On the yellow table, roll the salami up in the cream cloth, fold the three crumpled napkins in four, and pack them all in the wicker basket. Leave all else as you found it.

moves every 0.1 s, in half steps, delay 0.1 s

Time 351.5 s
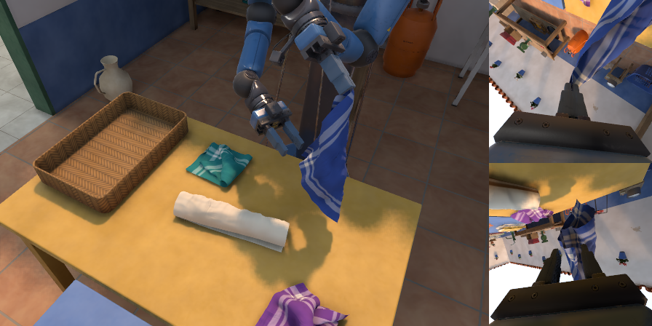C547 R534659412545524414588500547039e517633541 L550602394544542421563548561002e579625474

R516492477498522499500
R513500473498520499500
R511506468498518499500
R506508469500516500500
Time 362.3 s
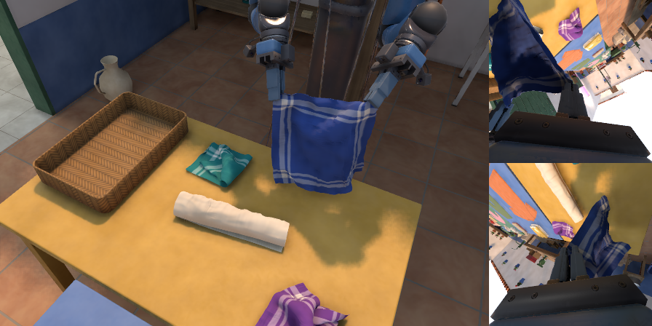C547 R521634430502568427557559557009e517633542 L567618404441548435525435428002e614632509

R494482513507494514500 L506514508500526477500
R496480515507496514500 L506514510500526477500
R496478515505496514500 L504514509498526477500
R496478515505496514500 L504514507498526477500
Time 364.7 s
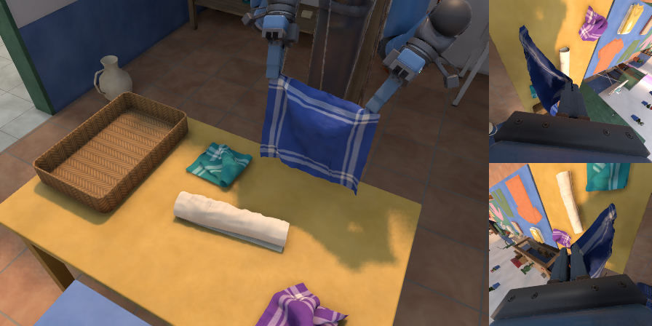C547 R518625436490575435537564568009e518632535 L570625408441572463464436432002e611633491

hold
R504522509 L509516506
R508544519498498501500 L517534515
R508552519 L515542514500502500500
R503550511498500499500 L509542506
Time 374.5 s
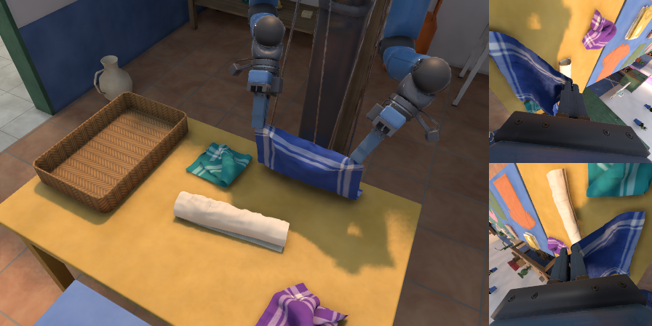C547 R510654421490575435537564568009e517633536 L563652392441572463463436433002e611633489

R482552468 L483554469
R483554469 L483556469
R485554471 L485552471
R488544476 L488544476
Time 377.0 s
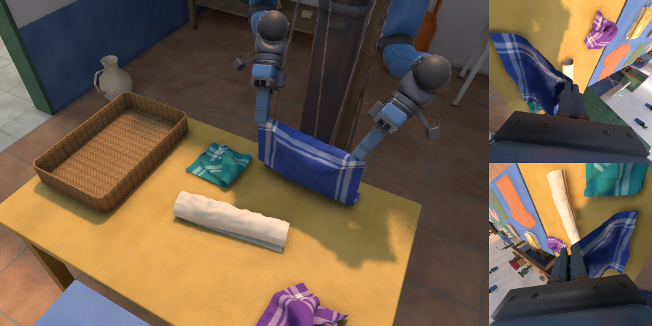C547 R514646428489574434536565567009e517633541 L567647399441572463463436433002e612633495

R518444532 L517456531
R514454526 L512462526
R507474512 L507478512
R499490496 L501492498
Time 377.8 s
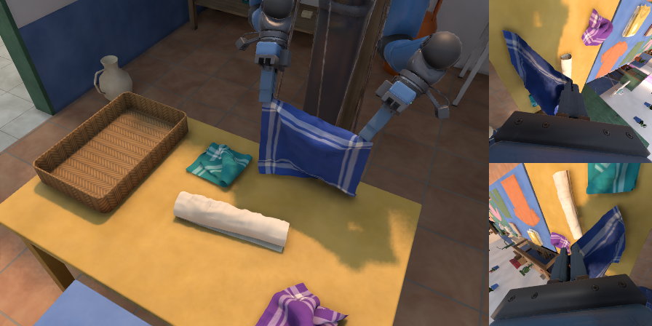C547 R514638428490575434536564567009e517633537 L568640400441572464463436433002e611633492

R486520474 L486508476499500502500
R489516480 L491508481
R494508490 L494506490
R499502498
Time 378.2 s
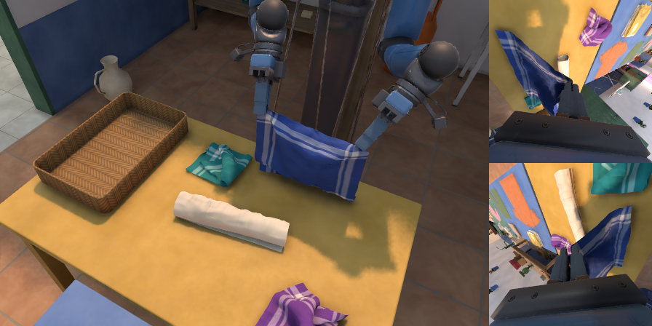C547 R511642424490575434536564567009e517632535 L565642395441572464463436433002e611633489

hold
hold
hold
hold
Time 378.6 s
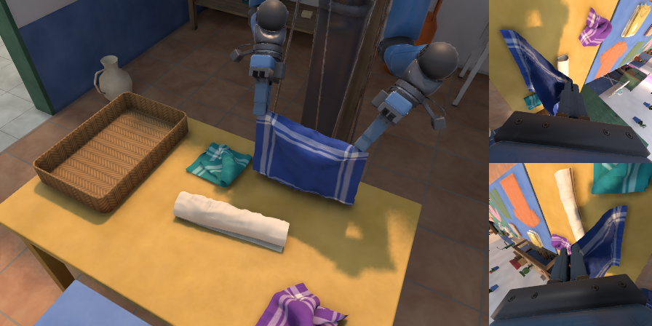C547 R511642424490575434536564567009e517632535 L565641396441572463463435433002e611633489

R500500500
hold
hold
R496508493 L499508496
R489520480 L494518490
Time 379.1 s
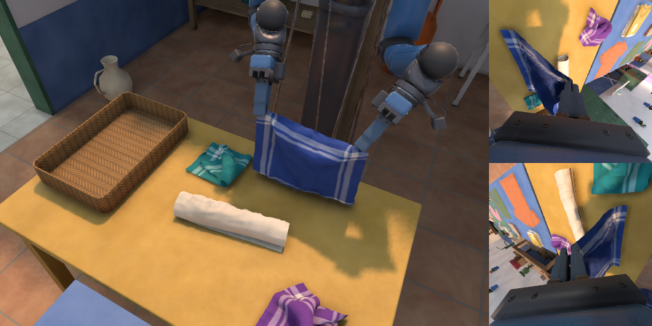C547 R511643423490575434536564567009e517632534 L565642395441572464463436433002e611633489

R482530468 L490526483
R479536461 L489532479
R478540459 L487538478
R478544459 L488540476501498498500
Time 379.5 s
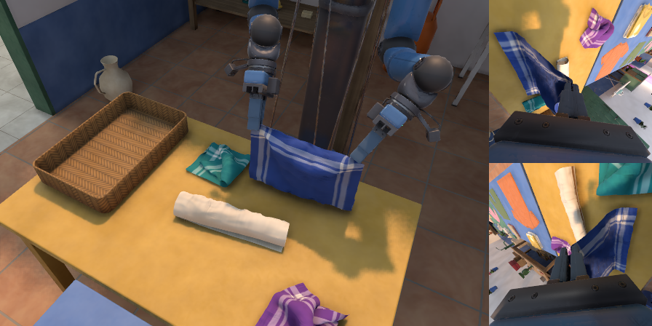C547 R506651415490575434536564568009e516632530 L563649391441572464463436433002e610633487

R479544461 L488540474
R480544466 L484540473
R480544466 L483544471
R480546466 L483546464
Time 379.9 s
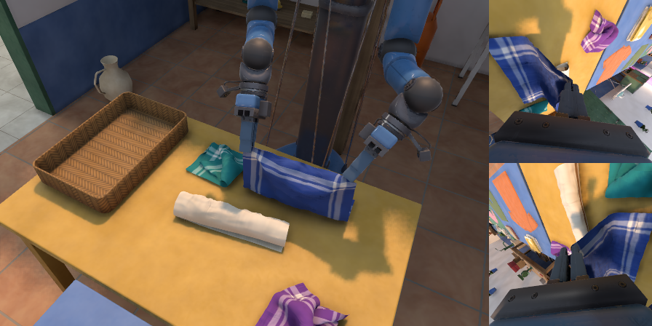C547 R502661407490575434536564567009e515630524 L559659385441572464463436432002e609632483

R482546466 L483548464
R485546471 L483548469
R490542483498500499500 L489542480
R497536495 L496536493498500501500
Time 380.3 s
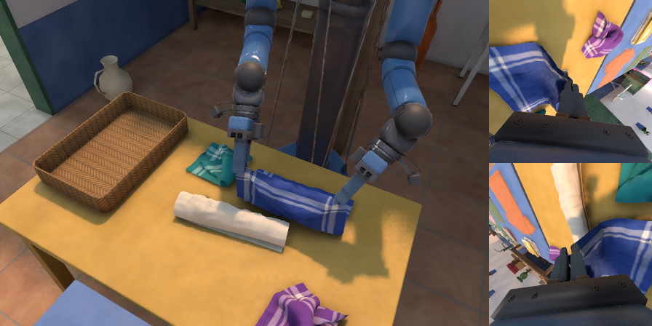C547 R498671401490574434536565567009e514629519 L556670378441572464463436432002e608631477

R506530510 L506532510
R514528526498500501500 L514528526498500501500
R519526536496500501500 L519524536496500501500
R522524541496500501500 L522524541496500501500
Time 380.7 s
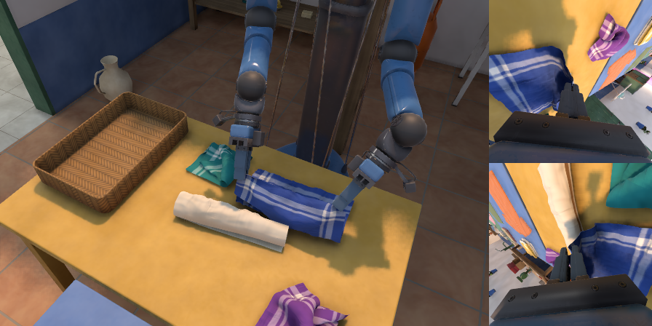C547 R501678405489573433536566566009e515630524 L558676382441571462464434434002e609632483

R521524539498500501500 L522526541498500501500
R518526534498500501500 L519528536498500501500
R517528529498500501500 L518530534498500501500
R516526527498500501500 L518530534
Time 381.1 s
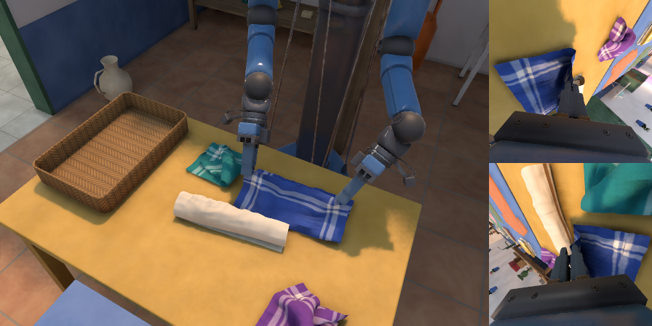C547 R505684413489571431535568564009e516632533 L563683391440569461464433435002e611633492

R514526526 L518530532498500501500
R514524526498500501500 L518530532
R516524527 L517530531498500501500
R514524524498500501500 L515528529498500501500
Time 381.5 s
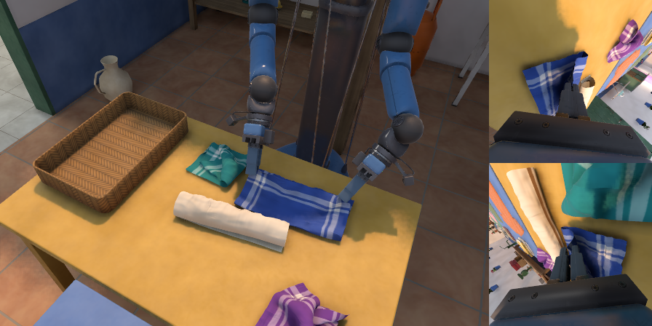C547 R508689419488570430535569563009e517633538 L566689398439568460465431436002e612633499

R514526524 L516528527498500501500
R514526524498500501500 L514528526498500501500
R514528526 L514526526
R512526524498500501500 L514524524498500501500
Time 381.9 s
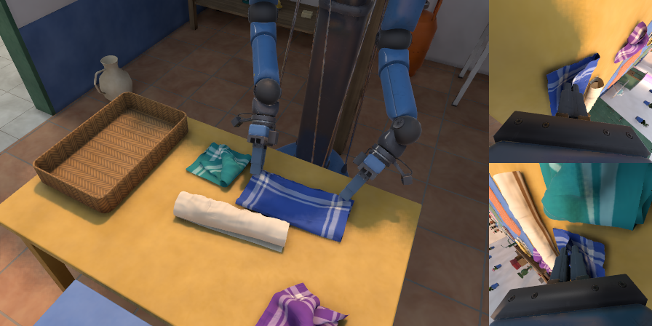C547 R511696424487569429534571562009e517633543 L570696404438567459466430437002e612633504

R511522521 L511522520
R510518517498500501500 L508518517498500501500
R506510510 L506510510
hold
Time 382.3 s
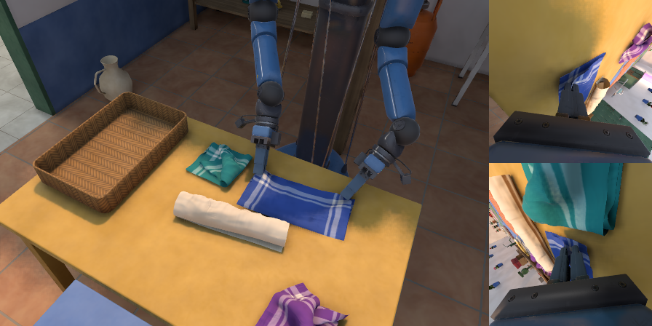C547 R513699428486567427533572561009e517633546 L572699407438566457467428439002e612632507

hold
hold
R500500500500500500511 L498498499500500500514
hold
L500500500
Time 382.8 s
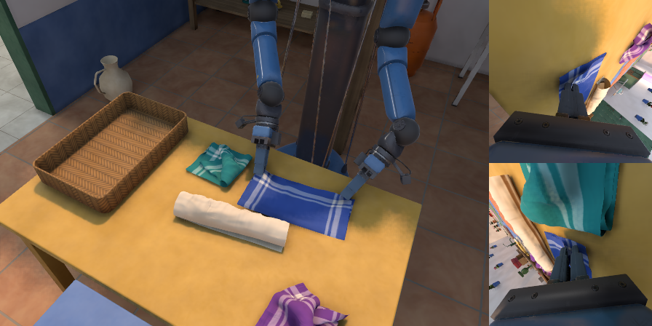C547 R513699428486567427533572561019e517633546 L572699407438566458467429439008e612632507

hold
hold
hold
R501500502 L501500502
R502496507 L505496503
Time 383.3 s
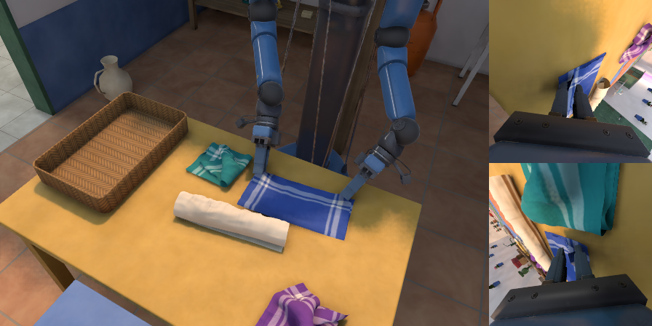C547 R514699428486567427533572561020e517633546 L572699407438566457467428439015e612632507

R501490511 L511490507
R504482518 L515482512
R504476524500500500505 L521476516500500500508
R504470530 L525474517
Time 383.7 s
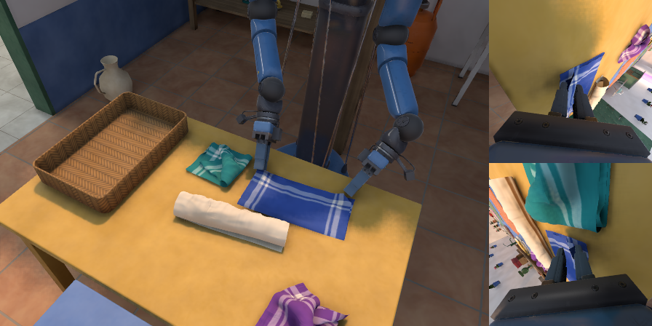C547 R514696432486568428533572561020e517633551 L575696410438566458467429439016e611632511

R506468531 L519480513
R505482520
R500494506
hold
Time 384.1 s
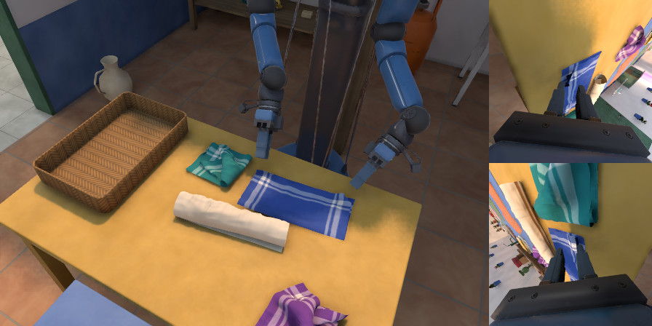C547 R515692436486568428533572561025e516633556 L578693412438566458466429439024e611631513

L501500498
hold
hold
hold
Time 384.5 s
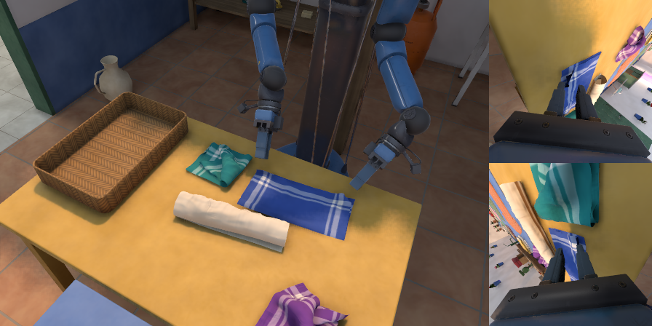C547 R515692436486568428533572561025e516633556 L578693411438566458466429439024e611631513

B501503500
B503513500
B507527500
B511540500
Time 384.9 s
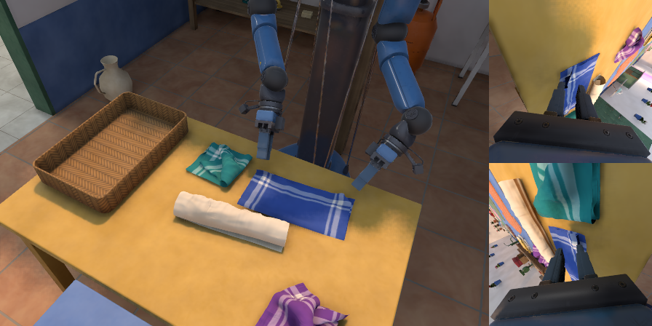C547 R518691433487567427534572561025e520633552 L581693408438566457466428439024e615631509

B513549500
R508502492 B515555500
B515557500
B515555500
